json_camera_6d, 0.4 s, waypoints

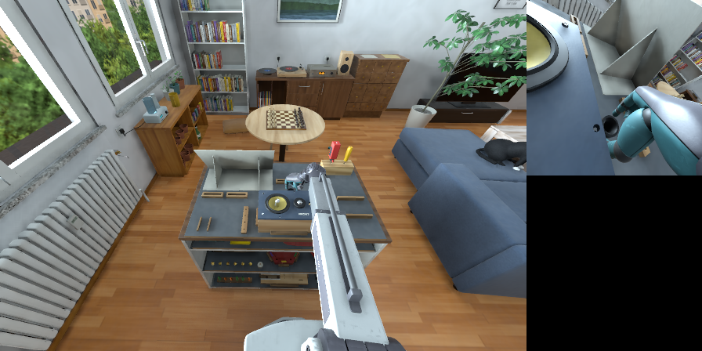R 155 81 1075, 1 73 68, -70 -49 53, 26, tips 15 17 122, 15 79 123, 6 36 87, -9 31 79, -18 32 71. Base. Camera 879, 0 -73 -69
{"arm": {"position": [0.155, 0.081, 1.075], "rotation": [-0.719, 0.481, -0.502, -0.695, -0.487, 0.529], "gripper": 0.026, "thumb": [0.015, 0.017, 0.122], "index": [0.015, 0.079, 0.123], "middle": [0.006, 0.036, 0.087], "ring": [-0.009, 0.031, 0.079], "little": [-0.018, 0.032, 0.071]}, "base": [0.000, 0.000, 0.000]}

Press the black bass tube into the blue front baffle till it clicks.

{"arm": {"position": [0.155, 0.082, 1.077], "rotation": [-0.719, 0.481, -0.502, -0.695, -0.487, 0.529], "gripper": 0.015, "thumb": [0.015, 0.024, 0.122], "index": [0.015, 0.071, 0.123], "middle": [0.006, 0.036, 0.088], "ring": [-0.009, 0.031, 0.078], "little": [-0.018, 0.032, 0.071]}, "base": [0.000, 0.000, 0.000]}
